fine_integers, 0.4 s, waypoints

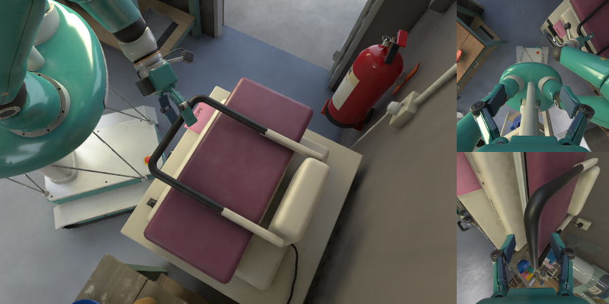R 394 -290 175, 25 -73 -63, 47 -48 74, 65. L 305 -4 547, 0 0 -100, 0 -100 0, 96. Camera 390 -637 827, 12 35 -93, 96 -28 2
39404,-29030,17528,21453,6887,200,6500,30455,-365,54713,31408,-19,19,9600

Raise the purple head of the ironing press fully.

39381,-29133,17634,21456,6883,198,6499,30434,-368,54718,31408,-19,27,9600
